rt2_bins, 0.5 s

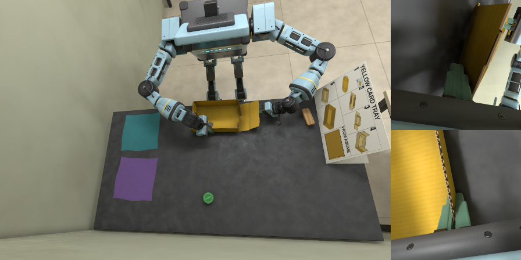R 558 -67 821, -1 44 -90, 100 -5 -3, 2. L 474 177 834, -4 -88 -48, -3 -47 88, 0. Base. Camera 1021 102 2036, -36 -20 -91, -2 98 -21

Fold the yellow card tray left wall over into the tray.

0 128 127 126 128 128 128 255 127 116 131 128 128 128 255 128 128 128
